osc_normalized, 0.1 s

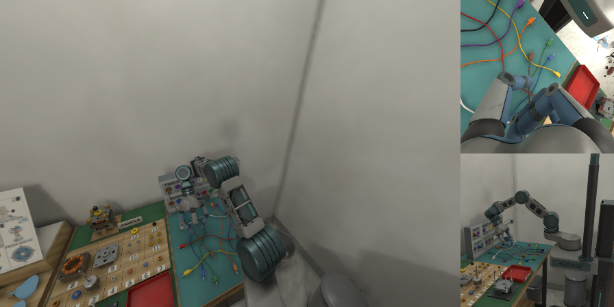R 477 92 111, -55 1 -84, 1 100 1, 21, tips 0 -22 158, -22 0 94, 0 18 157, 18 0 123. Base. Camera 22 126 761, 79 -35 -51, -41 -91 0

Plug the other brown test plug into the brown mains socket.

[0.003, -0.016, -0.035, -0.012, 0.009, 0.141, 0.73, 0.000, 0.000, 0.000, 0.000, 0.000, 0.000, 0.000, 0.000, 0.000, 0.000, 0.000, 0.000, 0.000, 0.000, 0.000]
